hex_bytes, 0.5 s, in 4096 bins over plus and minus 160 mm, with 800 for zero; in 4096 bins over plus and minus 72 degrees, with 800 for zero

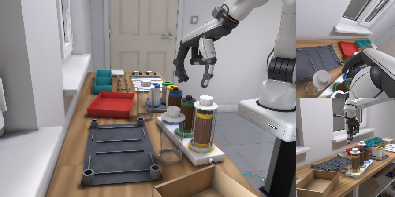R 152 198 760, 0 100 0, -67 0 74, 62, tips 22 25 177, 33 108 178, 8 109 178, -14 57 94, -30 56 84. Base. Camera 484, 1 33 94, 100 -3 0

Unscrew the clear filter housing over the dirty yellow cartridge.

6B47537FB806804C048BA800800800800800800800800800800800800800800800800800800
